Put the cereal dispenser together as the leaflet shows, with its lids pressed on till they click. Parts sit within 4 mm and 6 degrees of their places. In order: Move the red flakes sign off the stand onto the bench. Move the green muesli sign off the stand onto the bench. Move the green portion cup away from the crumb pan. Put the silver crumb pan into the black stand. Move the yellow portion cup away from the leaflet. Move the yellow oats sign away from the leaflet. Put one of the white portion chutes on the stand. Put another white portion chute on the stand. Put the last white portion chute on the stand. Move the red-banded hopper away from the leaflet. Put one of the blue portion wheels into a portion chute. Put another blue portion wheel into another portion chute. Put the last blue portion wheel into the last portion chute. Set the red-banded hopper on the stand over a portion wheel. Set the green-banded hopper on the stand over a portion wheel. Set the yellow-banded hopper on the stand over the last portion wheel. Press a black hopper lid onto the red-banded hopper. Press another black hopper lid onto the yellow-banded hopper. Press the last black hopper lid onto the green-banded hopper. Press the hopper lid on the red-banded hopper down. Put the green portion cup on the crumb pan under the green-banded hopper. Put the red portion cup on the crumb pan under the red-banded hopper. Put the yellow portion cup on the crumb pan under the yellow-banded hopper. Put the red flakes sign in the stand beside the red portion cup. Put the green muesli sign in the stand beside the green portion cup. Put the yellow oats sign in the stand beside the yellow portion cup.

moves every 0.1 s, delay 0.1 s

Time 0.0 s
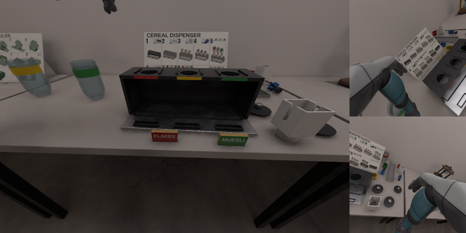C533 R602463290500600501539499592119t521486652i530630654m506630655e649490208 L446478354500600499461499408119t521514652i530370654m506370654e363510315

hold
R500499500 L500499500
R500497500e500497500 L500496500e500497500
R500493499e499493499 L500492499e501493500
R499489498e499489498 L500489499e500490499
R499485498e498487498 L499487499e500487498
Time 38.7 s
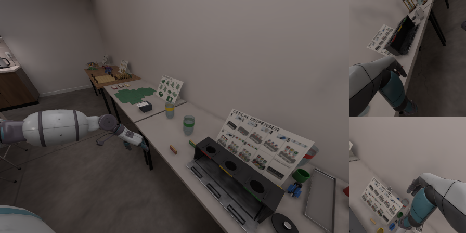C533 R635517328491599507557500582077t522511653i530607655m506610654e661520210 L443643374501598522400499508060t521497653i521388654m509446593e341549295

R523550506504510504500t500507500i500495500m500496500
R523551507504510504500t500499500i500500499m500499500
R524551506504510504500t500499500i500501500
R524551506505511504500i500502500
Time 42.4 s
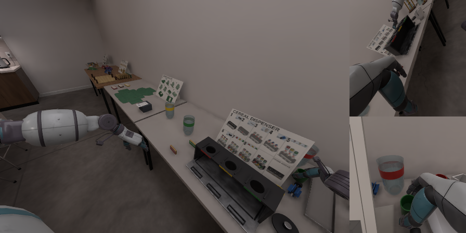C533 R681656345489587549598500522074t521511653i530606655m506605655e660570204 L443642374501598522400499508060t521497653i521388654m509446593e341549295

hold
Rt500503500i500497500m500496500
Rt500504500i500495500m500495500
Rt500504500i500495500m500495500
Rt500504500i500495500m500495500
Rt500504500i500495500m500495500
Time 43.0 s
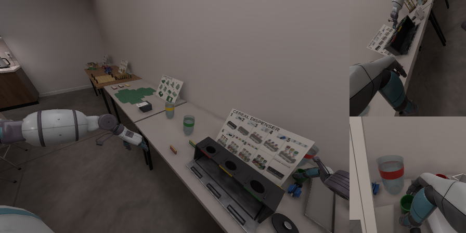C533 R681656345489587549598500522066t522514654i530601655m506600655e660570204 L443642374501598522400499508060t521497653i521388654m509446593e341549295

Ri500495500m500495500
Rt500504500i500495500m500495500
Rt500504500i500495500m500495500
Rt500504500i500495500m500495500
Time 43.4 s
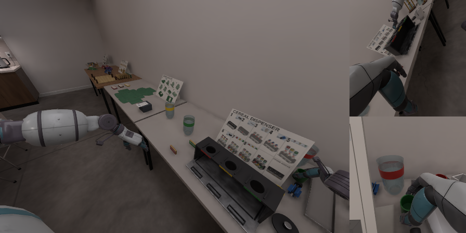C533 R681656345489587549598500522057t522518654i530595655m506595655e660570204 L443642374501598522400499508060t521497653i521388654m509446593e341549295

Rt500504500i500495500m500495500
Rt500499500i500495500m500500499
Rt500501500i500499500m500499500
Rt500507499i500497499m500498499
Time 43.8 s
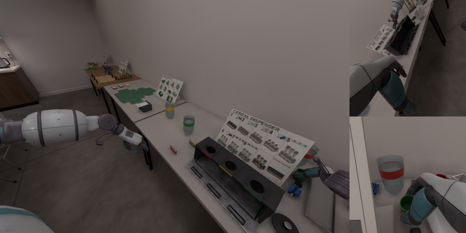C533 R681656345489587549598500522051t522519654i530590655m506591654e660570204 L443642374501598522400499508060t521497653i521388654m509446593e341549295

Rt500513498i500495499m500496499
Rt501516498i500492499m500495499
Ri500492499
Rt501515498i500490498m500493499
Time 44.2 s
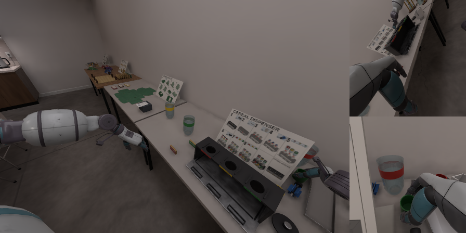C533 R681656345489587549598500522048t522522653i530590655m506591654e660570204 L443642374501598522400499508060t521497653i521388654m509446593e341549295

hold
hold
R500488500
R499474499
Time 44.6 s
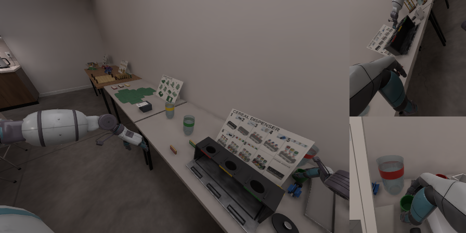C533 R681656345489587549598500522048t522521653i530589655m506591655e660570204 L443642374501598522400499508060t521497653i521388654m509446593e341549295

R497461493500499500500
R493455484500498500500e505476477
R490452477500498500500
R488453473500497500500
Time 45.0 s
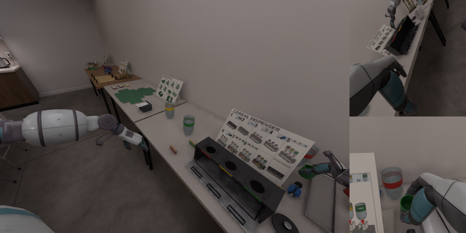C533 R679637339489586549597499523048t522521653i530589655m506591655e662561194 L443642374501598522400499508060t521497653i521388654m509446593e341549295

R487455470500496501500
R486455470499495501500
R480456471499495501500
R474458475500495501500
